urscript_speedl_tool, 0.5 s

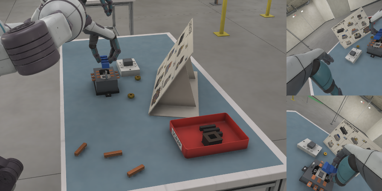R -163 529 1274, 0 100 0, 97 0 22, 25, tips 22 34 153, 29 80 154, 6 79 154. L -247 436 1653, 0 100 0, -99 0 15, 119, tips 21 14 152, 30 -130 154, 6 -130 154. Base. Camera 676, 0 49 87, 100 0 0

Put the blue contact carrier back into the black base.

speedl(in_tool([0.041, -0.001, 0.084, 0.00, 0.00, 0.00]), a=5) # right
rq_move(233) # right
set_thumb([0.000, 0.000, 0.000]) # right
set_index([0.000, 0.000, 0.000]) # right
set_middle([0.000, 0.000, 0.000]) # right
speedl(in_tool([0.000, 0.000, 0.000, 0.00, 0.00, 0.00]), a=5) # left
rq_move(0) # left
set_thumb([0.000, 0.000, 0.000]) # left
set_index([0.000, 0.000, 0.000]) # left
set_middle([0.000, 0.000, 0.000]) # left
set_base([0.000, 0.000, 0.000])
